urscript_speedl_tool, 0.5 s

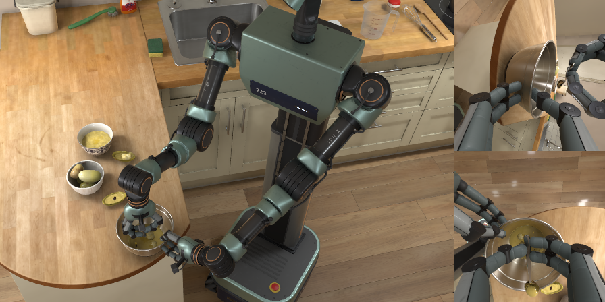R -187 1361 864, 2 100 -6, -97 0 -26, 2, tips 0 -12 130, 12 8 131, -12 7 130. L -122 1404 862, -69 48 55, -37 -88 30, 12, tips 0 9 145, 12 -21 146, -12 -21 146. Camera 1495, 3 75 66, 100 -5 0

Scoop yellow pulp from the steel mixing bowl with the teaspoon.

speedl(in_tool([-0.001, 0.000, 0.000, 0.00, 0.00, 0.00]), a=5) # right
rq_move(255) # right
set_thumb([0.000, 0.000, 0.000]) # right
set_index([0.000, 0.000, 0.000]) # right
set_middle([0.000, 0.000, 0.000]) # right
speedl(in_tool([0.000, 0.000, 0.000, 0.00, 0.00, 0.00]), a=5) # left
rq_move(255) # left
set_thumb([0.000, 0.000, 0.000]) # left
set_index([0.000, 0.000, 0.000]) # left
set_middle([0.000, 0.000, 0.000]) # left
